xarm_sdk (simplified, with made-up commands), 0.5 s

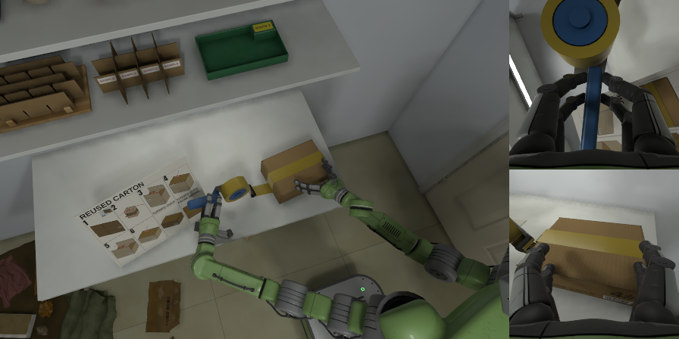R 624 101 130, 86 32 -39, 35 -94 0, 126, tips 19 -74 146, 18 74 146, -18 74 147, -18 -75 147. L 633 506 169, 91 -37 -19, -5 36 -93, 15, tips 19 16 146, 18 -15 146, -18 -17 146, -18 15 146. Base. Camera 197 504 1335, 39 -15 -91, -33 -95 1
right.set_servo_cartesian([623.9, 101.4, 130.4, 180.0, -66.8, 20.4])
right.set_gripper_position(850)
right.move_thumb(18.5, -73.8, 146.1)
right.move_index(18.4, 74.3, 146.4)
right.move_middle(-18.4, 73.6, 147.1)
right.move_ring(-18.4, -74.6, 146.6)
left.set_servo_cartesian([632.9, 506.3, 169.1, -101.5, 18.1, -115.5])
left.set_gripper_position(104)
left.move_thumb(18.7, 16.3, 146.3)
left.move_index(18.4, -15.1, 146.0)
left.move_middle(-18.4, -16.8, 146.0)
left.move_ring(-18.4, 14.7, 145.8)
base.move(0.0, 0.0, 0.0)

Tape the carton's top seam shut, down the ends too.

right.set_servo_cartesian([622.6, 101.2, 120.4, 180.0, -66.0, 20.7])
right.move_thumb(18.9, -74.2, 146.0)
right.move_middle(-18.4, 67.2, 149.2)
right.move_ring(-18.4, -76.9, 145.4)
left.set_servo_cartesian([595.8, 552.2, 230.3, -130.7, 27.5, -134.1])
left.set_gripper_position(4)
left.move_thumb(18.7, -8.3, 134.6)
left.move_index(16.9, 19.5, 124.4)
left.move_middle(-20.4, 20.3, 123.0)
left.move_ring(-20.4, -15.0, 130.7)
